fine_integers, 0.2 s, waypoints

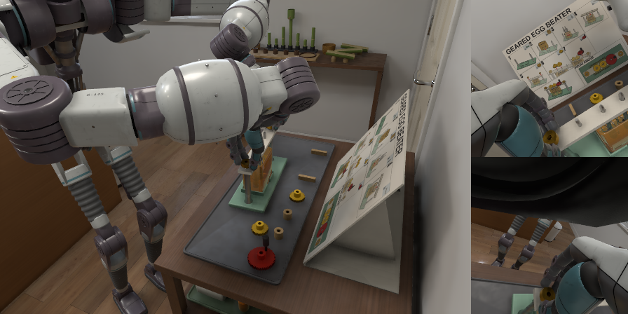R 638 103 154, -5 1 -100, -99 13 5, 21, tips 21 36 154, 34 76 156, 9 78 155. L 561 298 153, 4 0 -100, -94 -34 -4, 21, tips 21 -35 154, 34 -77 155, 10 -77 156. Base. Camera 1102 -402 605, -59 60 -54, 74 67 -6
63785,10324,15436,20552,-23384,-687,2080,2132,3582,15366,3417,7627,15567,931,7779,15506,56116,29838,15338,-25542,17843,-570,2134,2071,-3519,15375,3369,-7728,15493,960,-7657,15561,0,0,0

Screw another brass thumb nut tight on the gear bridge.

63718,10261,15481,20634,-23193,-563,481,2182,4588,15065,3270,7127,15308,881,7570,15289,56025,29827,15330,-25526,17623,-505,484,2231,-4768,15068,3270,-7116,15339,851,-7272,15293,-5,19,0
